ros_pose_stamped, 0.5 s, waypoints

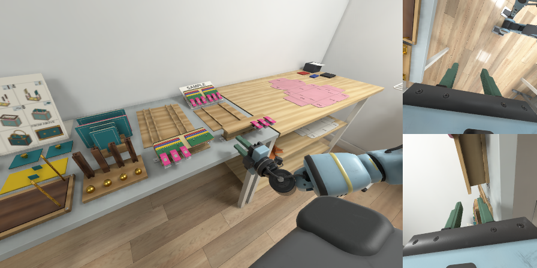R 527 -395 65, 100 -1 0, 0 0 -100, 34. L 355 359 212, 0 -1 -100, -98 -18 0, 52. Base. Camera 207 -43 467, 68 -39 -62, -50 -87 0
right_pose: {position: {x: 0.5268, y: -0.3951, z: 0.0648}, orientation: {x: -0.495, y: 0.503, z: -0.504, w: 0.498}}
right_gripper: {position: 0.0345}
left_pose: {position: {x: 0.3552, y: 0.3593, z: 0.2119}, orientation: {x: 0.769, y: -0.639, z: 0.001, w: 0.003}}
left_gripper: {position: 0.0515}
base: {forward: 0.0000, left: 0.0000, turn_left: 0.000}

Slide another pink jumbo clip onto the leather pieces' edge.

right_pose: {position: {x: 0.5248, y: -0.5416, z: 0.0655}, orientation: {x: -0.505, y: 0.505, z: -0.501, w: 0.489}}
left_pose: {position: {x: 0.3553, y: 0.3594, z: 0.2118}, orientation: {x: 0.770, y: -0.639, z: 0.001, w: 0.002}}
base: {forward: 0.0001, left: 0.0000, turn_left: 0.000}
